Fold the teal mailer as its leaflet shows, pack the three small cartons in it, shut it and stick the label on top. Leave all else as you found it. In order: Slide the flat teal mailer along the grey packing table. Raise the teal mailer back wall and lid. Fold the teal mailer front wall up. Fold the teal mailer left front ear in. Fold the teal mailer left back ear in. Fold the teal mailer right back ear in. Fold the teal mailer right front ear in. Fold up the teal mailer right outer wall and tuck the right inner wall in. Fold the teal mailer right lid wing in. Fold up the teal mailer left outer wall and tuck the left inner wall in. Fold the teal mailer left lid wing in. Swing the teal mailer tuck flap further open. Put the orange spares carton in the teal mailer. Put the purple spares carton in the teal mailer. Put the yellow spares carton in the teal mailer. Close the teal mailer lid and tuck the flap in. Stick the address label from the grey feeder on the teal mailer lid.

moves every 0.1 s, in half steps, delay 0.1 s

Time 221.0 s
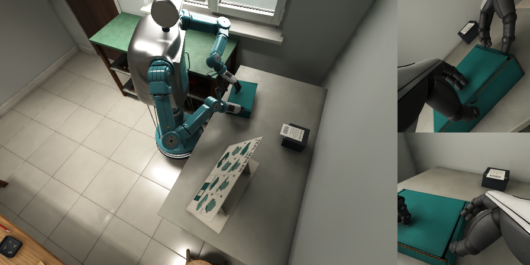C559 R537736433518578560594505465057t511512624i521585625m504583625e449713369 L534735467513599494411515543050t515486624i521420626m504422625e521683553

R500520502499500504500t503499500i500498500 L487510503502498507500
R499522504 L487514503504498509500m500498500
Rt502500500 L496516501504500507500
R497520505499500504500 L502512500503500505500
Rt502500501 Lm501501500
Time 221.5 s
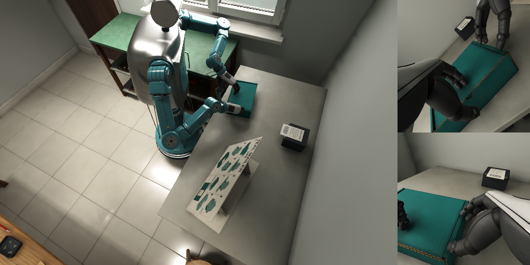C559 R537736433518578560594505466057t514511624i522584625m504583625e449713368 L532737467509600496410509543052t515486624i521420625m504418625e520684552

Lm501502500
Ri498498501 L502506500500500502500i499500500
hold
Rt502499500i497497500 Lm500502500
Rt502499500
Rt502497500i497499500m500501500 Li500499500
R499510506t503494500i497502500m500503500 L501496502m500502500
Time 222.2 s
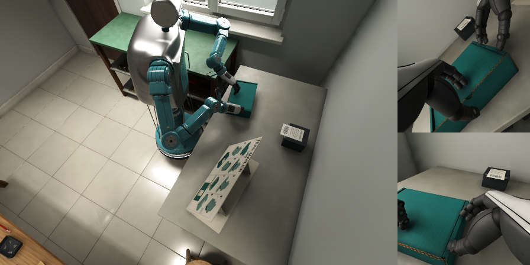C559 R537736433518578559594504466057t514511624i522584625m504583625e449713368 L532737467508600496410509543051t515486624i521420625m504419625e520684552

R499498506t503493500 L501480502m500503501
R497470497t502494500i497502500 L513450497m500501500
R494440484t499499500i498502500m500501500 L525424492m500499500e514450495
R494444482t498502500i501501500 L521436491
L509472496
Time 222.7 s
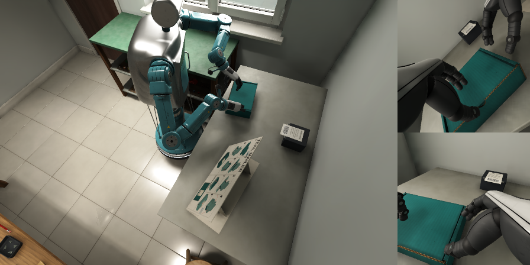C559 R536728431517579559594506465066t517505624i519586625m504586625e451710366 L535725466508600496410509543051t515486624i521420625m504420625e522679552

R500496500i502500500
hold
R500500500 L500500500
hold
R510502502499494496500t500504500i500497500m500496500 L507500504500504500500t500496500i500504500m500504500
R536504513500480484500t500509500i500491500m500490500 L528496513503518497500t500491500i500510500m500509500
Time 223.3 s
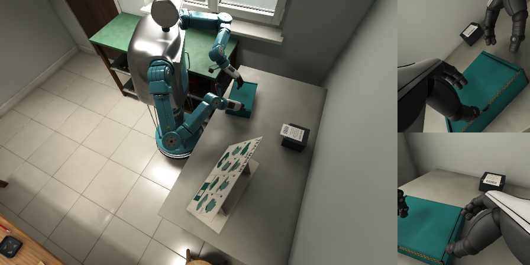C559 R536726431517579559594506465064t515507624i521586625m504586625e451709365 L536724466508600496410508543051t515486624i521420625m504420625e523676552

R561506520500466469500t500512500i500488500m500488500 L544492522505530495500t500488500i500512500m500512500
R575504515498466458500t500511500i500488500m500488500 L551492526508534494500t500489500i500512500m500512500
R579500506496472451500t500510500i500489500 L553492526506534493500t500490500i500505500m500505500
R580498494495480447500t500508500i500494500m500495500 L553490526506534493500t500497500i500505500m500505500
R583498484492490444500t500503500i500496500m500496500 L553492526506534493500t500497500i500504500m500503500
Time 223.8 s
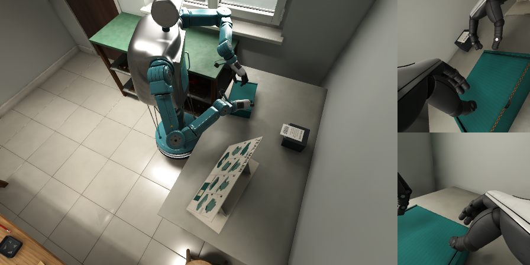C559 R552727434524574563597478489036t515520625i521572626m504571625e457709367 L547722471511599499424510564024t516473624i521434625m504434625e521671562

R581500475489500446500t500503500 L554496524505536495500t500497499i500504499m500502499e495470526
R577502466486508449500t500503499i500496499m500498499 L554498522507536496500t500501500i500501500m500501500
R571504456483516452500t500501500i500499500m500499500 L557498519506534493500t500498500i500502500m500501500
R567506449481522454500t500501500 L558502517506534493500t500491497i500506498m500503499
R558512443477528459500 L560506517506536493500t499500500i501500500m499500500
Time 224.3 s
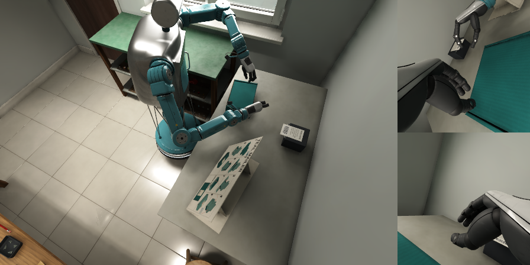C559 R574726426557562554576435495025t515526624i521566625m504567625e462714373 L561721477516599500449509585018t516470624i521437625m504437625e520665567

R551516439475534467500 L560504517506536493500t499501501i500498501
R544520435476536473500 L560504515506534493500m500499501
R537522435475538477500 L558504515508536492500
R527526437475538483500 L558506515508536492500
R519528441478536488500 L550504513506532493500
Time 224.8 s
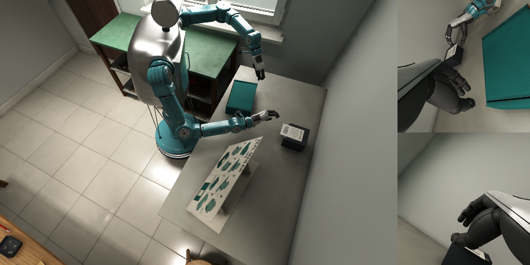C559 R588730408585549520551414494026t515526624i521567626m504567625e464726392 L578722482522598499479505598017t515469625i521437626m504437625e522666563

R513524450481532493500 L529504509503518497500
R507518465484524496500
R503510482492512498500
R500502494
R500500500500502500500
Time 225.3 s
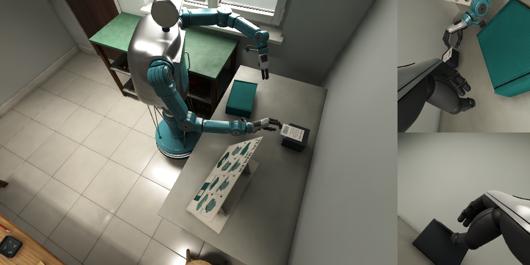C559 R591735396589544492544410496026t515526624i521567626m504567625e467730406 L585722484524597498493503600017t515469625i521437626m504437625e523669558

hold
hold
R524508496
R547516493
R551514494
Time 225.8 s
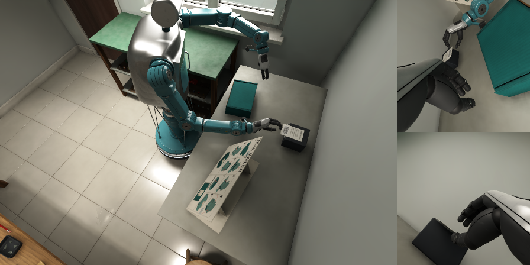C559 R593736396589544491544410496026t515526624i521567626m504567625e469729407 L585722484525597499493503600017t515469625i521437626m504437625e523669558

R538508497
R519502499
R506502500
hold
Rt500503500i500497500m500497500
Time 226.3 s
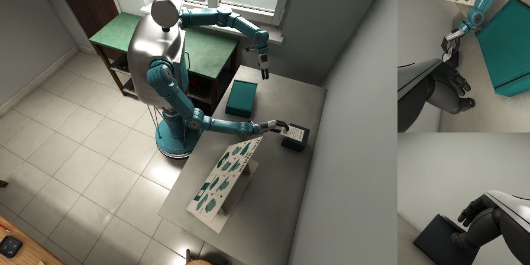C559 R601738395589544491544410496026t515526624i521567626m504567625e479724407 L585722484525597499493503600017t515469625i521437626m504437625e523669558

Rt500505500i500494500m500495500
Rm500495500
Rt500505500i500494500m500494500
Rt500504500i500494500m500495500
Rt500504500i500494500m500494500
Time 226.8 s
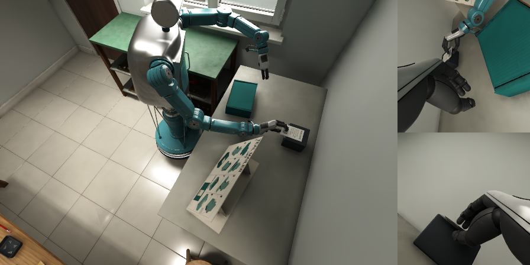C559 R601738395589544491544410496013t516532624i521560626m504561626e479724407 L585722484525597499493503600017t515469625i521437626m504437625e523669558

Rt500504500i500494500m500494500
Rt499505500i500494500m500494500
Rt499505500i500499499m500499499
Rt500505500m500500499
Rt500501500i500496499m500498499
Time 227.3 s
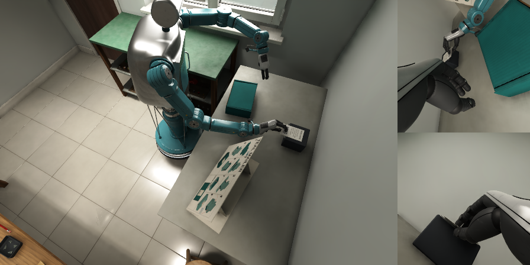C559 R601738395589544491544410496002t515538625i521555626m504555626e479724407 L585722484525597499493503600017t515469625i521437626m504437625e523669558

Rt501511495i499487496m500493497
Rt503522490i498479492m501489496
Rt504530485i498476488m501487494
hold
R498504501
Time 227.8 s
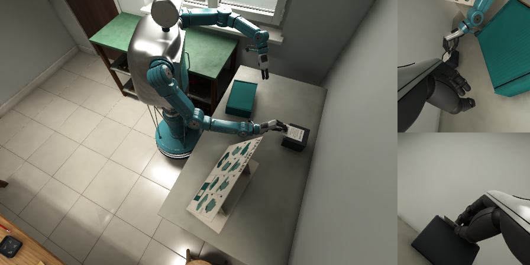C559 R602737395590543491543410496000t516541624i522552626m504552625e479724407 L585722484525597499493503600017t515469625i521437626m504437625e523669558

R493496504t503527486
R483482508m500490495
R467460514
R460440519
R479428511
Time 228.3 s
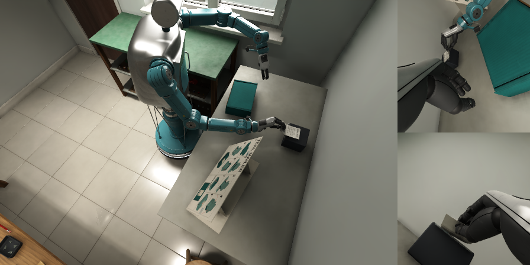C559 R597731397589544491544410496000t515543623i521552626m503552625e474727407 L584722484525597498493503600017t515469625i521437626m504437625e523669558

R500424500
R512430493
R518444494
R519458521
R518470550
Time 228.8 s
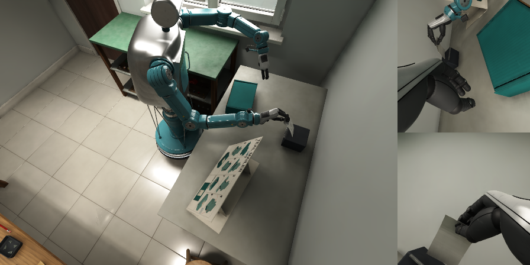C559 R598714397589544491544410496000t515543623i521552626m502552625e473727406 L585722484525597499493503600017t515469625i521437626m504437625e523669558

R513482569 L500500500
R509492570
R505498545t503525488i498477488m503490494
R502498517
hold
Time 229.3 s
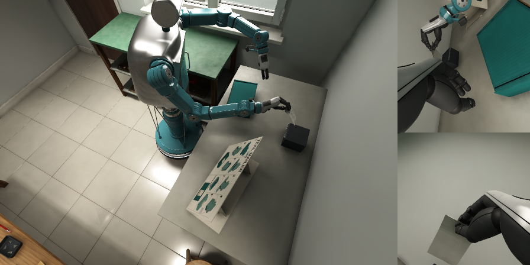C559 R601711412589544491544410496000t515543623i521552626m505552625e477727420 L585722484525597498493503600017t515469625i521437626m504437625e523669558

R500500500
B499500499
B491503491
B477507477
B464512465
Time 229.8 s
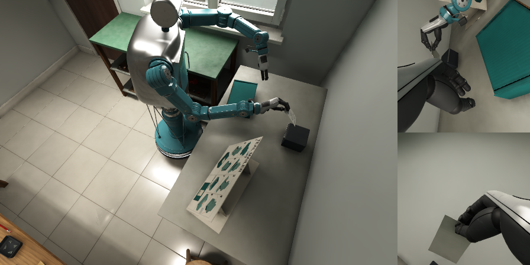C559 R597711409589544489544410495000t515543623i521552626m506552625e475727420 L583723482524597498495503600017t515469625i521437626m504437625e522669557

B459513460
B464511465
B477507477
hold
hold
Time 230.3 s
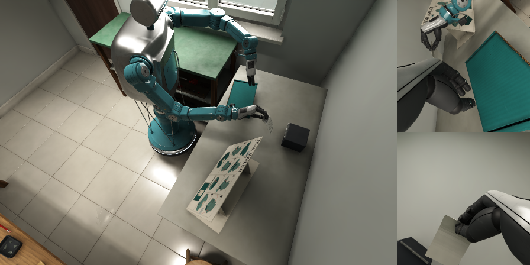C559 R569710397587544479543410490000t515543623i521552626m506552625e449727421 L563722470525597495507503600017t515469625i521437626m504437625e513669552

hold
hold
Rt504525488
hold
hold
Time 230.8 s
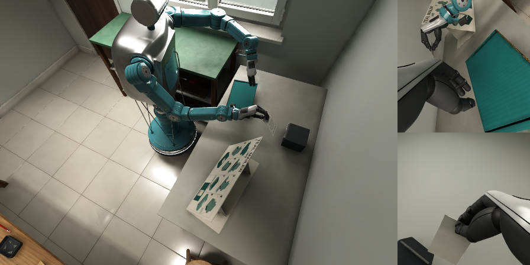C559 R571710397587544479543410490000t516543623i521552626m506552625e450727421 L565722471524597495506503600017t515469625i521437626m504437625e513669552

hold
R500498506500498500500
R506496518500496500500
R510492534500492498500
R512490549502488499500
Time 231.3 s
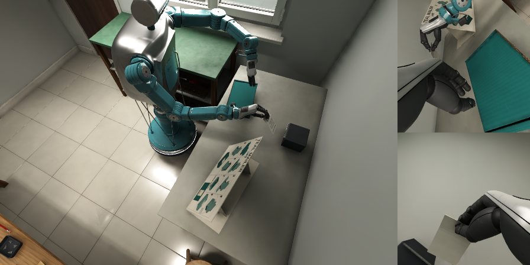C559 R572710400588544481543410491000t516543623i521552626m506552625e450727422 L565722470524597495506503600017t515469625i521437626m504437625e513669552

R511490561502486499500e503498495
R509492568503486497500e502498499
R506496572503486497500e500500506
R502498573503488497500e500502515
R499502568503492497500e497504520
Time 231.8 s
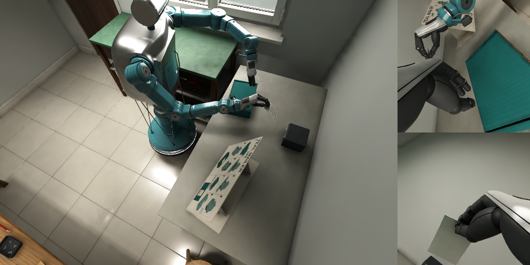C559 R574708417590542493542409494000t516543623i521552626m506552625e451726422 L565722471524597495506503600017t515469625i521437626m504437625e513669552

R497504561505494497500e494504523
R493504552504494499500m498489493e494504525
R490504547502496499500e490504524
R489506543502500499500e488506522
R488506538503500497500m503492495e489506518
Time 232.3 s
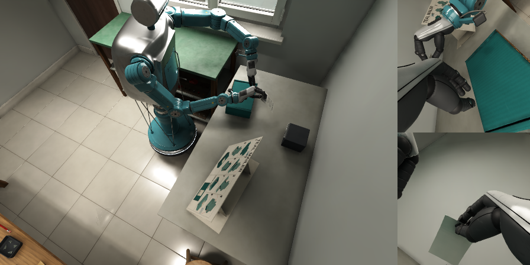C559 R573709432591540498540409493000t515543623i521552626m501551624e449727429 L565722471524597495506503600017t515469625i521437626m504437625e513669552

R488506532e489506501
R486506530502502499500e492504473
R484504529502502499500t505524488i498477488m501490495e498500442
R480504530503502497500e505492425
R478506529503502497500e511484426
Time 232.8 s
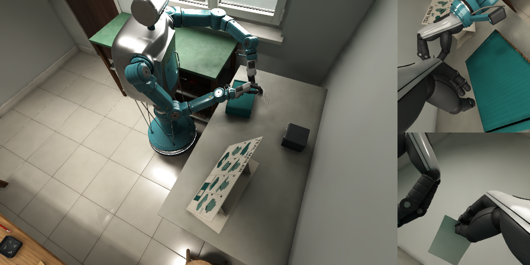C559 R569710441592539498538408491000t515543623i521552626m504552625e447729425 L565722471524597495506503600017t515469625i521437626m504437625e513669552

R474506528505502497500e515480434
R472508528504502499500e517478442
R468508527502502499500e517476449
R464506526503500497500e516476454
R461508525e514478460
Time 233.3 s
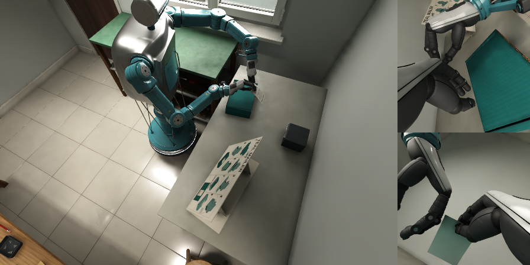C559 R561712449593536497535407487000t515543623i521552626m503552625e451723408 L565722471524597495506503600017t515469625i521437626m504437625e513669552

R459506523504498499500e513478466
R458504520504496499500e510480469
R458504518503496497500e507482471
R463504515503494497500e504484476
R468502512502494499500e503488480
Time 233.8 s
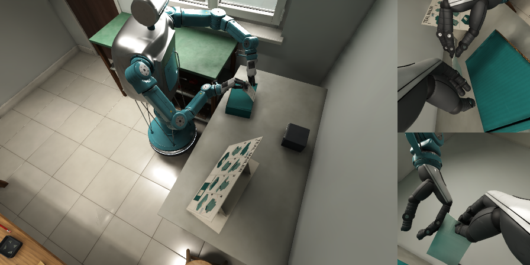C559 R550713454594534501533407485000t515543623i521552626m503552625e453718399 L564723470524597495506503600016t515469625i521437626m504437625e513669552

R475500508500496500500e500490484
R484502506500496500500e501494490
R493500502t503524488i498476488e500496494
hold
hold
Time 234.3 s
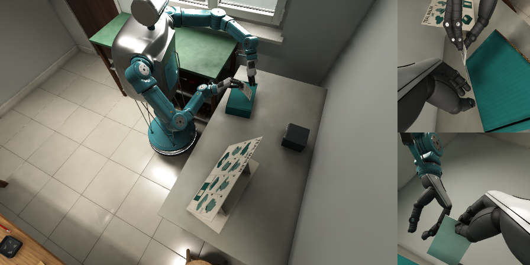C559 R545713456594533504534407485000t515543623i521552626m503552625e454716395 L565722471524597495506503600016t515469625i521437626m504437625e513669552

hold
hold
R503514505
R504530507500502500500 L499500496
R502538507 L490502466
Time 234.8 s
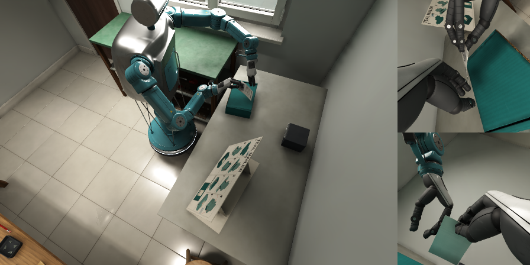C559 R545715457594533504534407485000t515543623i521551626m503552625e454716396 L564722470524597495506503600016t515469625i521437626m504437625e513669552

R501536504 L481506435
R493536502 L477508420
R487534503 L478508426
R484534506 L485518455
R484532506e494508507 L491528485
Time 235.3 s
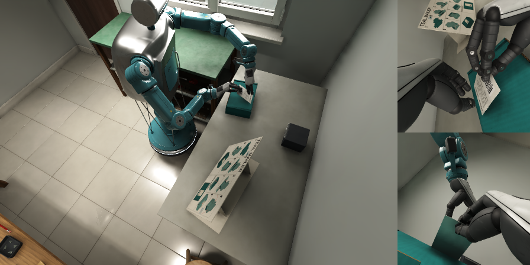C559 R544725458594533503533407485000t515543623i521551626m503552625e452719399 L560724454524597495506503600016t515469625i521437626m504437625e513670540

R484532506e495506505 L496536501
R486530505 L498540501
R491520502 L498536501
L498530501e497510497
L500526502e499508496
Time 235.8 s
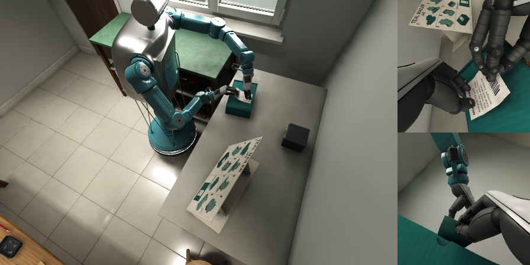C559 R541732459594533503533407485000t515543623i521551626m503552625e450721401 L558734454524597495506503600016t515469625i521437626m504437625e512675538

L500524500
L500522502i500499500
Lt501500500
Li501498500
hold
Lt502500500
